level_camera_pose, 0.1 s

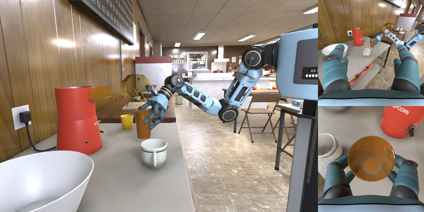R -62 191 709, -58 68 -45, -61 0 79, 53, tips 19 -33 131, 19 36 131, -19 34 131, -19 -33 131. L 260 -32 221, -60 7 80, 80 -5 60, 112, tips 19 66 131, 19 -66 131, -19 -66 131, -19 66 131. Camera 288, 0 18 98, 100 2 0
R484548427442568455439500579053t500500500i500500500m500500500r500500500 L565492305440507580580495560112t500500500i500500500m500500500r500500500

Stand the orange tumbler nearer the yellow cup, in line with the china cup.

R493549441440569460445500583038t500508499i500486498m500489498r500512498
